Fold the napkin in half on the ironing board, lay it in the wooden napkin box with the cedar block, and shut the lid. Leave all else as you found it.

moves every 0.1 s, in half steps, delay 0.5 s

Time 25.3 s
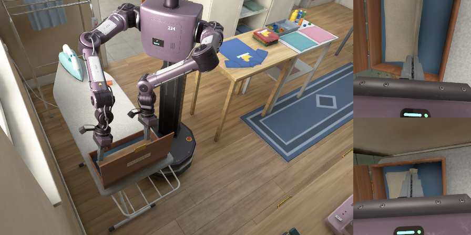C547 R431754414488589457447531579002e415661509 L482754448501593464447531579002e541645470

hold
hold
hold
hold
hold
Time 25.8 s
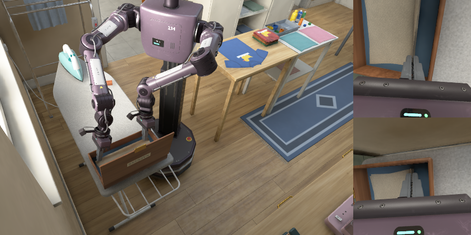C547 R430758417486591460446527580002e416663509 L480759451498594467446527580002e541648470

hold
hold
hold
hold
L500498500
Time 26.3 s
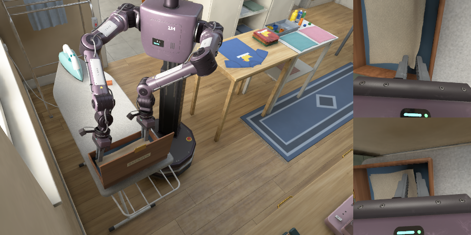C547 R430758417486591460446527580016e416663509 L480759451498594467447527580016e541648470

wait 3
R501488504 L501490504
R500474506 L501476506
R496450509 L498450507
R496430517500500500540 L496430507500500500518
R491428537501502498540 L496414501501500504500
R489440561505504495540 L497408486500500508500e533448506
R489464587509506494540 L499408465501500512500
